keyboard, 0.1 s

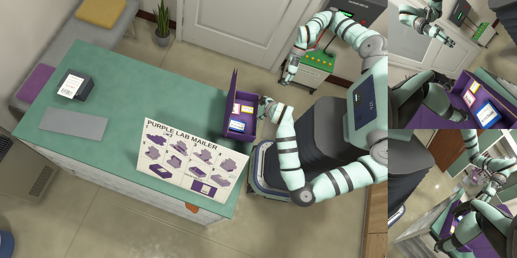R 509 1038 701, -7 100 1, -30 -1 -95, 67, tips 13 0 105, 18 79 105, 4 79 105. L 368 1028 516, -27 96 4, -20 -1 -98, 60, tips 13 -4 105, 17 -76 105, 3 -76 105. Base. Camera 2101, 7 92 38, 100 -8 0

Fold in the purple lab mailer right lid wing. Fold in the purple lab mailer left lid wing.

R> a21 r10 w4 i1 q2 j1 x2 thumb 0 3 0 index 0 -1 0 middle 0 -1 0 L> a8 r7 s20 e1 l1
